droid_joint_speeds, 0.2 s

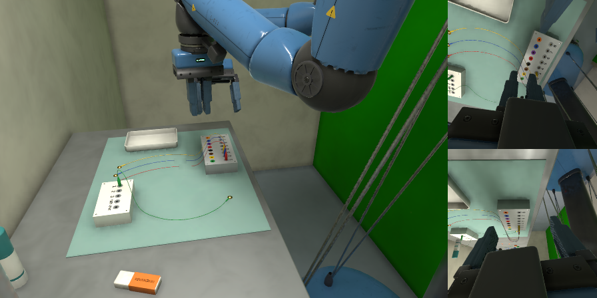R joints -12 26 61 31 -108 52, 478 -19 86, -44 41 -80, -60 -80 -8, 90. L joints -19 7 105 0 -111 -19, 448 92 129, 0 0 -100, -61 -79 0, 18. Torso joints 746. Base. Camera 54 569 374, 50 -72 -49, -82 -57 -1

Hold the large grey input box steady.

[0.02, 0.24, -0.62, 0.37, 0.14, 0.38, 0.04, -0.34, -0.24, 0.13, -0.03, 0.10, -0.17, 0.81, 0.000, 0.000, 0.000, 0.00]
